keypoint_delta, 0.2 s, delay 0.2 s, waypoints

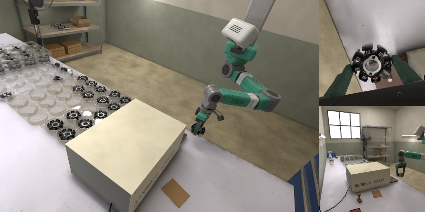R 329 628 709, 0 100 0, -56 0 -83, 79. Base. Camera 760, 10 59 80, 99 -17 0

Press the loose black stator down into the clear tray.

R500499499494499491504500510 B503375501
